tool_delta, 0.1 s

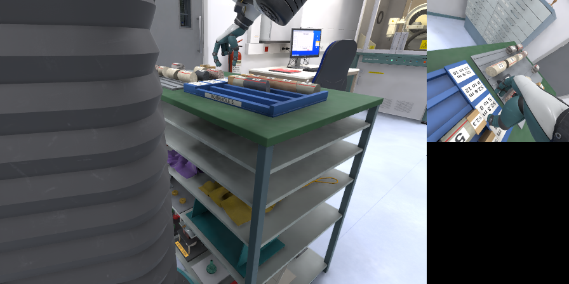R 51 82 936, 4 100 -4, -88 6 48, 51, tips 15 14 124, 24 79 126, 6 80 126, -10 40 66, -21 39 60. Base. Camera 1060, 0 41 91, 100 -1 0

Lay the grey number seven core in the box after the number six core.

R480533500497500539499t500500500i500500500m500501500r500500500l500500500 B500500500
